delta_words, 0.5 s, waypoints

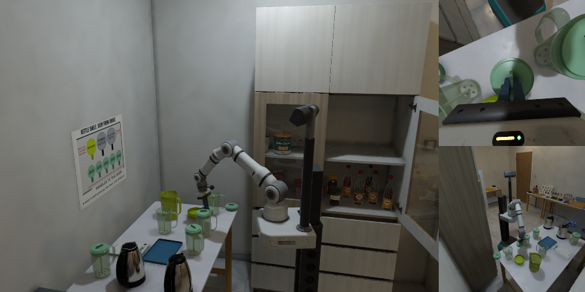R -99 1106 2362, 19 98 -10, -50 0 -87, 7. Base. Camera 1255, 0 27 96, 100 1 0

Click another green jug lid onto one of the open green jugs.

R left 60 up 32 near 8 cw 35 close 7 B500500500
